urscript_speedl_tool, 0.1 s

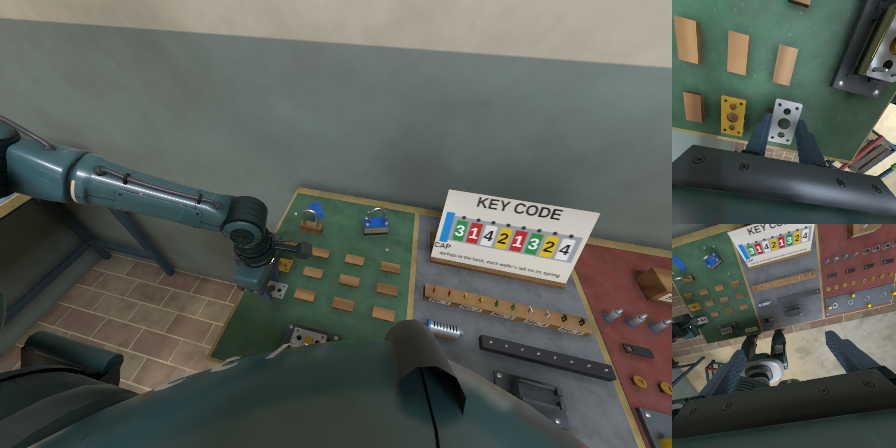R 313 35 159, 0 100 0, 97 0 -24, 110. L -139 513 283, 0 100 1, -25 1 -97, 33. Base. Head 14 48. Camera 1406, 0 74 67, 100 0 0

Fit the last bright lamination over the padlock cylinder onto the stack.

speedl(in_tool([0.000, 0.000, 0.000, 0.00, 0.00, 0.00]), a=5) # right
rq_move(0) # right
speedl(in_tool([0.156, 0.129, -0.097, 0.00, 0.00, 0.00]), a=5) # left
rq_move(255) # left
set_base([0.000, 0.000, 0.00])
set_head([0.00, 0.00])
